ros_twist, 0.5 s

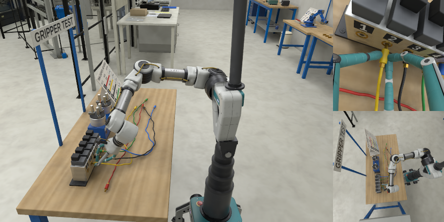R 661 53 59, 58 -24 -78, -32 -95 6, 5, tips 0 -19 197, 4 1 198, -3 3 199. Base. Camera 386 1064 917, -6 -87 -49, -100 6 1

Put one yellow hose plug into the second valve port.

twist: {linear: {x: 0.011, y: -0.003, z: 0.000}, angular: {x: 0.00, y: 0.01, z: 0.00}}
gripper: {position: 0.071}
thumb: {thumb_x: 0.000, thumb_y: 0.026, thumb_z: -0.016}
index: {index_x: -0.027, index_y: -0.016, index_z: -0.030}
middle: {middle_x: 0.027, middle_y: -0.014, middle_z: -0.031}
cmd_vel: {linear: {x: 0.000, y: 0.000}, angular: {z: 0.000}}
